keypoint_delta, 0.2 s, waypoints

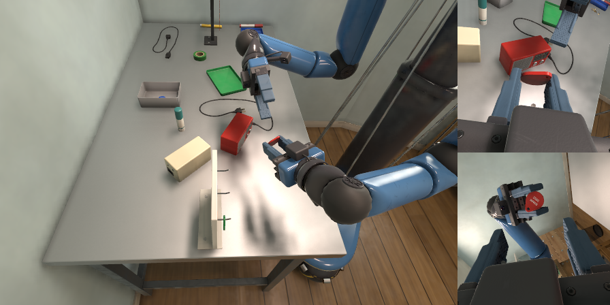R 113 400 468, 19 26 -95, 9 96 28, 70. L 128 435 366, -35 39 85, 89 -13 43, 31. Base. Camera 615, 3 79 62, 100 -4 0

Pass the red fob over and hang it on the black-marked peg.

R497497509501501501501500501 L503500501452512476510507498 B500500500
